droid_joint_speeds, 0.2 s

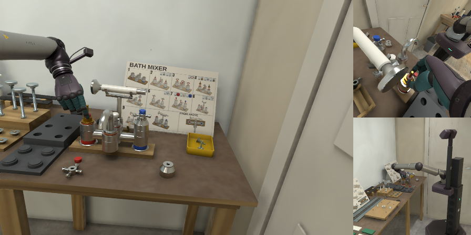R joints -50 69 -61 48 17 107 150, 585 165 127, 22 -29 -93, -74 -67 4, 9, tips 14 30 124, 15 63 125, 7 45 63, -10 43 56, -22 41 51. Torso joints 604. Base. Camera 35 -284 407, 90 23 -36, 29 -95 12

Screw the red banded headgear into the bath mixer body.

[-0.28, -0.15, -0.03, 0.44, -0.21, -0.50, -0.41, 0.82, 0.006, -0.022, 0.000, 0.002, 0.020, 0.000, 0.000, -0.003, 0.023, 0.001, -0.011, 0.021, -0.002, -0.008, 0.018, 0.000, 0.000, 0.000, 0.00]
